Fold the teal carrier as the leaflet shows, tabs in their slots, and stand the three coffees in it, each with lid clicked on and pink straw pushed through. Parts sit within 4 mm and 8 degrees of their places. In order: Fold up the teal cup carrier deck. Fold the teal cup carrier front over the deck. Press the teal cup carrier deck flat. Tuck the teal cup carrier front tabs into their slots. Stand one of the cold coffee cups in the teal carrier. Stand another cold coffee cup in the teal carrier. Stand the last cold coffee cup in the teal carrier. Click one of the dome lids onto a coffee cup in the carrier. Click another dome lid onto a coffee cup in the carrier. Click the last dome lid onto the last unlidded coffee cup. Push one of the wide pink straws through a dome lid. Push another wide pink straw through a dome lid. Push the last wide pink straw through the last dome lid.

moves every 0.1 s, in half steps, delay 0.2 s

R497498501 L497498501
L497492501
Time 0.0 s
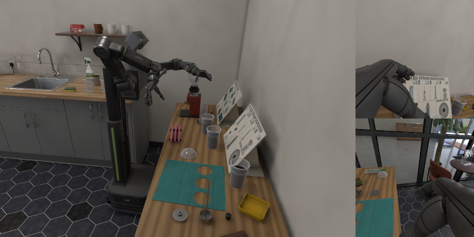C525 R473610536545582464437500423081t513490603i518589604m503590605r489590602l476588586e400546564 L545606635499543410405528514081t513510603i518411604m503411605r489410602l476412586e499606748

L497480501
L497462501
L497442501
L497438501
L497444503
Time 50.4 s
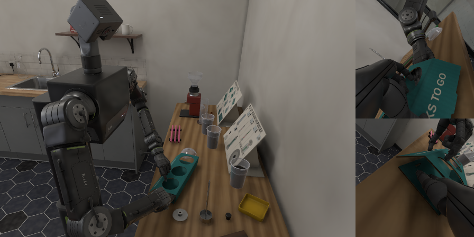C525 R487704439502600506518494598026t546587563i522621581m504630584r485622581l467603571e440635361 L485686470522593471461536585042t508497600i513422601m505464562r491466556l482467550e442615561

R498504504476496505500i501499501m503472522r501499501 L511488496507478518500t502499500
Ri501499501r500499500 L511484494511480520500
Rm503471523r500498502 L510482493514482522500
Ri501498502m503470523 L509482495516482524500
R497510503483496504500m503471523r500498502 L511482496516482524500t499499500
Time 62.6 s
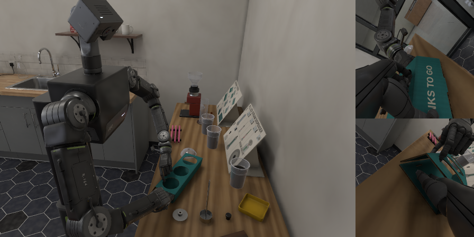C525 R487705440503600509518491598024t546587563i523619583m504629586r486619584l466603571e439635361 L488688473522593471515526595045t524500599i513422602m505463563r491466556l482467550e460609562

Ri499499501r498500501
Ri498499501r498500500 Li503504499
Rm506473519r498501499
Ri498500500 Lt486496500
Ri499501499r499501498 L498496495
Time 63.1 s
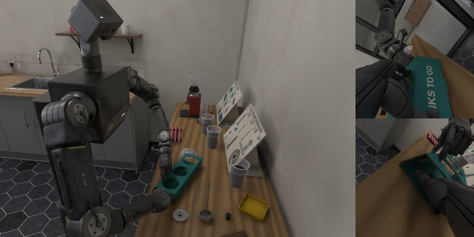C525 R487705440503600509518490598024t546587563i523619583m505629586r485620584l467603571e439635361 L488688473522593471516526595044t524500600i513422602m505463563r491466556l482467550e460609562

Rr500500499
Rr500500499l499500500
Ri501501499m505474519r501501498 Lt485496501i503503501
Rr501501497
Rr501501497
Rm504474519r501502496
R496510494r501502496l500499500
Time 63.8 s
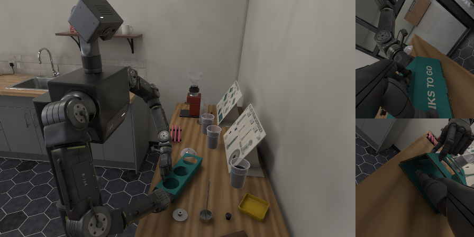C525 R487705440503600509518490598025t546587563i522620581m505628586r485620584l466603571e439635361 L488688473522593471516526595044t523500601i513422602m505463563r491466556l482467550e460609562

R497510492r501501496 L500498491499506497500t485497500 B499501501
R499510487r500501496 L504498486 B498501503
R501510483489500504500m504474519r500501496l500499501 L506498481499508497500t485497500i503503500 B497502506
R503510477489502504500r500503495l500500501 L510496478498510499500 B496503509
R506510472489502504500r500501498l500501500 L512496473498510499500t485497500 B494504511
R507510468489502504500l500500501 L516496468498512499500 B493505513
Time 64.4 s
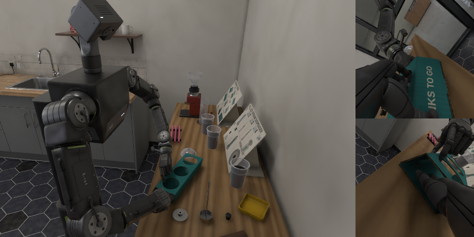C525 R487705440503600509518491598025t546587563i522620581m504629586r485622580l467602572e439635361 L488688473522593471516526595045t523500600i512422602m505463563r491466556l482467550e460609562

R510510463489504504500m504475519r500500501l500501500 L519498462499512497500 B492506515
R510510458489506504500r500500501 L521498457499514497500i504503500 B491507517
R513510455489506504500r500500502 L525498454499514497500t485497500 B489507518
R513510451489506506500m504475518l500500499 L526496450499514497500 B488508520
R514510447489506506500r499499502 L528496447499514497500 B488508522
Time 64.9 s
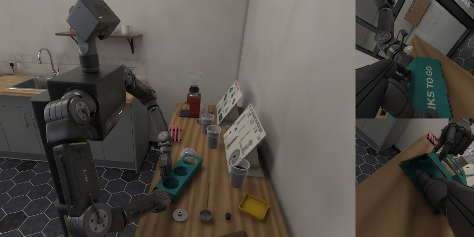C525 R487705440503600509518490598025t546587563i522620581m504629586r485623579l467603572e440633362 L488688473522593471516526595045t522500600i512422601m505463563r491466556l482467550e456613563

R516510444489508506500 L529496443499516497500t485497500 B488508523
R517510442489508504500r499500500l499502497 L532498442498516499500 B487509524
R520510439488508503500r500500501 L534498438498516499500t486497500 B486510524
R518510438488508503500m506476518l499502496 L534498438499516497500i505502500e547522448 B486510525
R518510438489508506500r501498502l500502496 L534498438499518497500e548520447 B486509525
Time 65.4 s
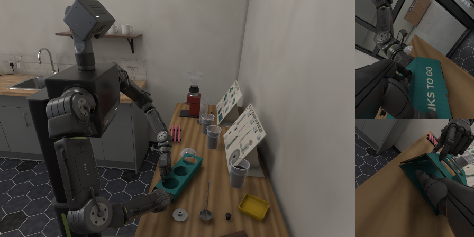C525 R487705440503599510518490598025t546587563i522620581m502628586r485622581l467602574e440630364 L488688474522593471516526595045t521500600i512422601m505463563r491466556l482467550e449619563

R518510438489510506500l500502496 L536496437499518497500e548518445 B486509526
R519510436489510506500m507476518l500502496 L534496437499518497500e545518443 B486509525
R518510438489508506500l499501496 L534496438499516497500e543516442 B487509525
R518510438489508504500r500499501l499502495 L533498440499516497500i504501500e542516444 B487509524
R519510441489508504500m507476518l499500497 L532498442499516497500e540514443 B487509523
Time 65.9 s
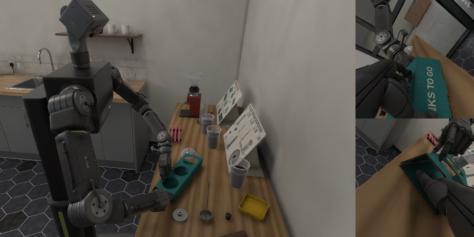C525 R486705440503600509518490598025t546587563i522620581m502628586r485621583l467603572e440626367 L487688473522593471516526595045t521501600i513423601m505463563r491466556l482467550e443623562

R518510444489508504500l499503494 L530498446499516497500e539512445 B488508522
R514510447489506506500m507477518l500501499 L527498449499514497500e537508446 B489508521
R514510449489506506500 L526498450499514497500t486496500i504501501 B489507519
R514510454489504506500m507477518 L524498456499514497500 B490507517
R511510459489504504500r500501500l500499502 L520498461499512497500 B491506515
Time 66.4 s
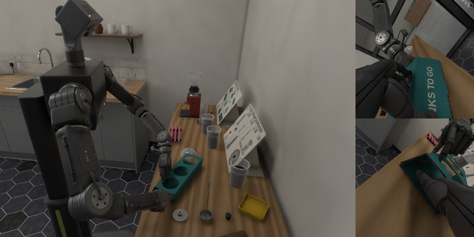C525 R487705440503600509518490598025t546587563i522620581m503629586r485620583l466605566e439623370 L488688473522593471516526595046t521501600i513422601m505463563r491466556l482467550e438626558

R510510463489502504500 L518498464499512497500 B493505513
R507510468489502504500r499501499l500499502 L516498470 B494504511
R505510474489502504500r499501499 L511498474499510497500 B495503509
R503510479m507476519r499502498l500499502 L509500480t487495500 B496502507
R500510485 L504500486i505500500
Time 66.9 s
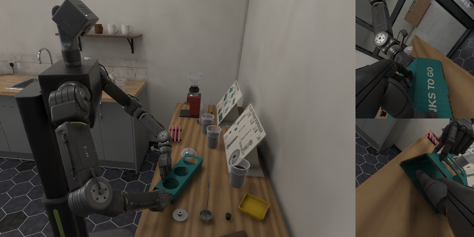C525 R487705440503600508518491598025t546587563i522620581m504629585r485622582l466604569e439621372 L488688473522593471516526595046t520501601i513423602m505463563r491466556l482467550e434626554

R500510491491498505500r501500500 B499501502
Rm507475519 Lt487494500
Rl500499501 L497500497
Rm506475519 Lt487494499
R496508498m505474520r500500499l500499502 Li503501500
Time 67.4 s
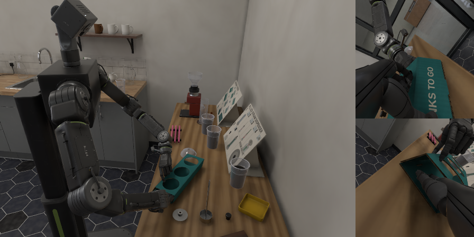C525 R487705439503600509519491598026t546587563i523621581m505630585r485622582l466603571e438621373 L488688472522593471517526595046t520501601i513422601m505463563r491466556l482467550e433626553

Rl500500501 Li502501500
Rr500500499 Lt489495499
hold
Rm505473520r499501498 L498500499t490495500i502501500
Rr499501497
Rm504473520r499501497 Lt491496500i501501500
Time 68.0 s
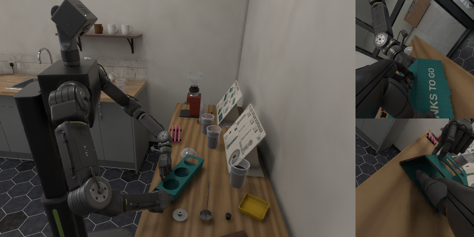C525 R487705439503600509519490598026t546587563i523621581m505630585r485621583l467603572e438621373 L488688472522593471517526595045t518500601i514421601m505463563r491466556l482467550e433626553

Rr499501497 Lt491496499
Rr499502496l500500499
R500500500500500500500m504473520r500502495 L500500500500498500500i501502500
Rr500503494l500501498 L500498500497496501500
Rr500503493l500500499 L502498501495494502500
Rr499504493l500499501 L503498503492490503500t492497500
R496502500r499504492l500499501 L505500504490486507500
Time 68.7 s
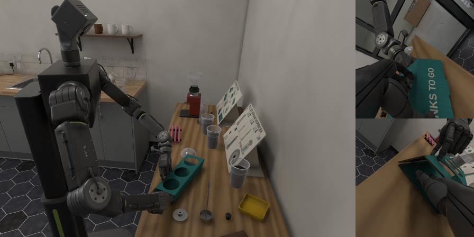C525 R487705439503599512520487597024t546587563i523621581m505627587r485622582l467603571e437621373 L488688472522593471516526595045t517499600i513421601m505463563r491466556l482467550e433626553

Rm503477516r500502495l500499501 L507500505488484508500t493498500
L507498503488484508500t494499500i499500500
Rm504478516r500499500 L509498504487482505500
Rm504478516r500499501l499500500 L508498501487482505500i498499500
Rm504479516r500499502 L507498503487482505500i499499500
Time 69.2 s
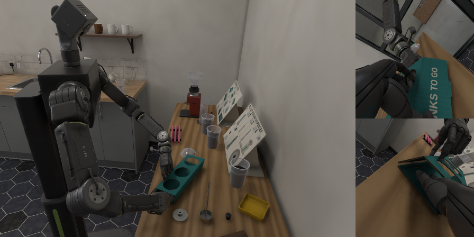C525 R487704439503599513520487597024t546587563i523621581m504627588r485626573l467602572e437621373 L489687472521592467506532595042t516498600i514423601m505463563r491466556l482467550e431628554

Rr500499503 L507500503489486506500t494499500
Rm504480515r500499503 L505500502491488505500
Rm504480515r500498503l500501500
Rm504481515r500498503
Rr500498503
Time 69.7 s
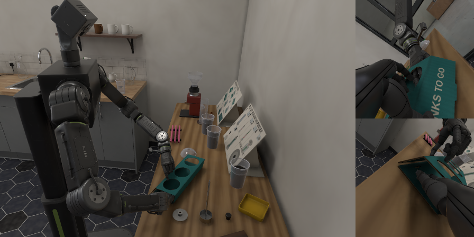C525 R487705439503599513520487597024t546587563i523621581m504627588r485625576l466602572e437621373 L490686473520591463493539592044t516499600i512422601m505463563r491466556l482467550e428630554

Rm504482514r501499503 L502502501498500499500
Rr501499503l500501499
Rm504482514r501499502
Rm504483514r500498502 L499500502t496500500
Rr500498502 Lt497501501i501498501m500500503
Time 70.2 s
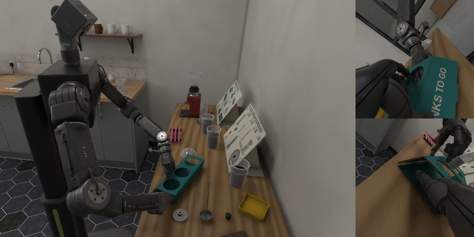C525 R487705439503599512520487597025t546587563i523621581m504627587r485623581l466604571e437621373 L490686472521590462491540591044t516499600i512422601m505463563r491466556l482467550e428630554

Rm504483513r500499501 Lt498504502i503496503m499496518
Rm504484513l501499501 Lt497508504i505494504m499480535
Lt496509503i505492502m500454537
Lt495506501i505495501m501456523
Rm504485513 Li503497499m501467506
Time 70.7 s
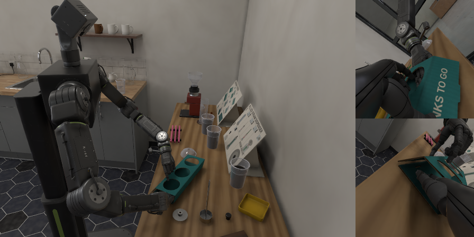C525 R487705439503599512520488597025t546587563i523621581m504628587r486620583l466604571e437621373 L491686472521590462491540591054t518505603i515417604m504459583r491466556l482467550e428630554

Lt494502500m501485500
Rr499501500 Lt493501499
Rm504485513l499499500 Lt494498500i500502500m500504500
R497502503494500499500r499501499 L500504504502500501500t495492501i500507500m500511500
R494502504496502500500m504486512 L499504502504498500500t496487501i500509500m500511500
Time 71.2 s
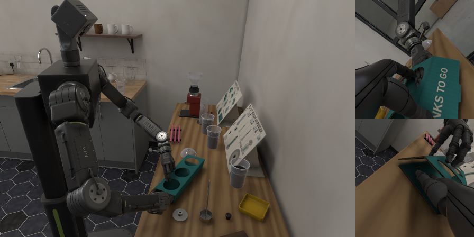C525 R487705439503599512520488597025t546587563i523621581m504628587r485621583l467603571e437621373 L490686472521590462491540591081t517510603i520414605m505411606r491466556l482467550e428630553

R493502506495506502500r500501498l500499500 L500506500510498502500t496493502i500500499m499500500
R492502508495510502500l501500500 L499506497515498505500t497479504i500504501m500506500r500500498l500500498
R492502509493512501500r501500499l500500501 L500506496519498506500t498462501i499513501m500515498
R489502510493514501500r501500501l500500501 L501508494520498504500t499449494i499522500m500522497r500500497l500500498e536474498
R488502512493514501500m503487511l500500501 L500508496520498504500t500453489i499518498m500517497l501500498
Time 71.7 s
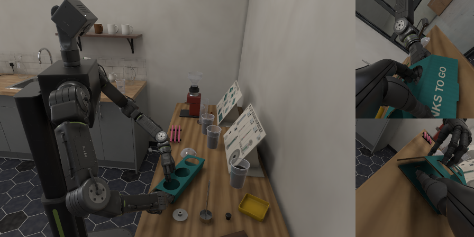C525 R487705439503599512524488596025t546587563i523621581m504628587r485622581l467602572e437621372 L490687472520592467489535593073t516506604i520421606m505420606r491466555l482467550e430628554

R488502512495516502500l500501499 L499508497521500503500t500465484i499520495m500514496r500500498
R488502512495516502500r499500500 L496510500519502502500t498468484i500525493m500519495r500500498l501500498
R489502515495514502500r500501499 L497514501519504502500t495476489i500522494m499517496r500500498l500500498
R490502513493514501500 L496516505517504501500t493487495i501516497m499511499r500500498l500500498
R491502516495514502500r500501499 L495518507517504501500t492493498i501511499m500506500r500500498l500500498
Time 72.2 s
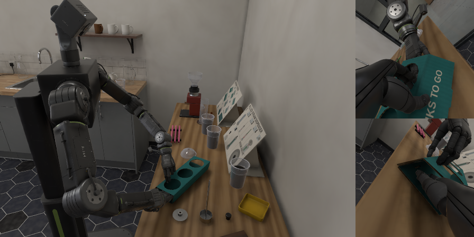C525 R485705441504599512537488592025t546587563i523621581m504628586r485622582l467603572e435620371 L490688472517597482487520597023t522474604i518436606m505440603r492466552l483467547e437623554

R491502516495514502500 L495516507513504499500t491497500i501509499m500503500r500500498
R494504515495514502500 L497516507509502500500t491499501i501508499m500501500r500499498l500499499
R495502511493512501500 Lt491500501i501506499m500499500
R497502507493508501500m501488511 Lt491500500i501505499r500499500l500499500
R498500505 Lt492500500r500499501l500500502
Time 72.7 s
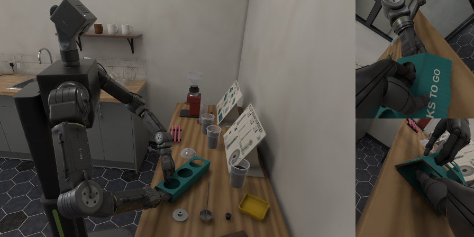C525 R483705443505599512547487587025t546587563i523621581m506628587r485623580l467603571e431623371 L490689472515599494489508599021t522476603i519438606m505445604r492466549l482466544e440621552

Lt492500500i501503500m500499500r500500502
Rm499488511 Lr500500503l500501503
Rm499489511 Lt492500501
Rm498489511 Lm500499501r500501502
Rm498489511 Lt492500500r500501502l501500501
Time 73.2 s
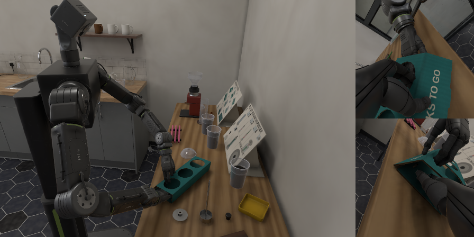C525 R483705444506599511551487585025t546587563i523621581m507628586r485623580l467603571e429624372 L490689472515599495489507599025t521479604i519439606m505443605r492465551l482466546e440621552

Rm497489511
Rm497489510 Ll500500501
L496508505i501502500m500499500
L496508505498498499500t492500500i501500500m500498500r500500501l500500501
Rm497489510 L494510504496492498500t492502501i501499500m500497500r500500502l500500501
L493512506492486499500m500497500l500500501
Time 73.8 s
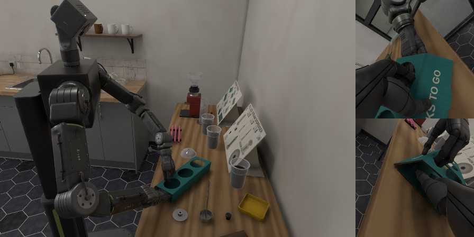C525 R483705444506599511550488585025t546587563i523621581m505629586r485623580l467603571e428624372 L490689472515599494489507599028t520481604i519440606m505442606r492466553l482467548e440621552

L491512505490482498500t492501500i501499500l500500501
L489510504488480497500t492499500
L489510504488478497500t493498499
L489510504487478499500t494498499i501501499
L490510502489482500500t495497499
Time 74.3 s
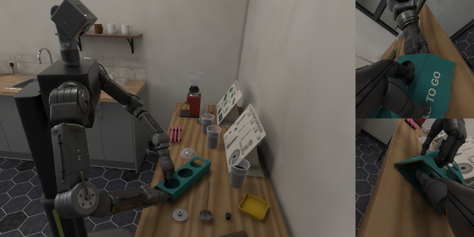C525 R483705444506599511550488586025t546587563i523621581m504628586r485623580l467603571e428624372 L489690472517598491478513597035t514485605i519438606m505438606r492466555l482467550e436623553

Rm497490510 L493510501492486499500t497497499
Lt501497500i501500500m500501500
L495508502496496498500t503492499i500502500m500504499r500500499
Rm497490509 L495508502t504491499i500503500r500500498l500500498
Lr500500497
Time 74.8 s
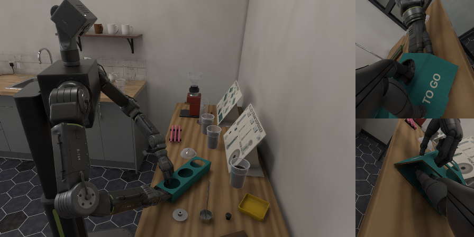C525 R483705444506599511550488586025t546587563i523621581m504629586r485623580l467603571e429624372 L488691472519597488467518593035t509485604i520437605m505439605r492466555l482467550e431627554

hold
Lr500500498l501500498
L496506500r500499498
hold
L495504502497504501500l500499499
L495500502497506501500r499499499
L494496504496508500500l500499499
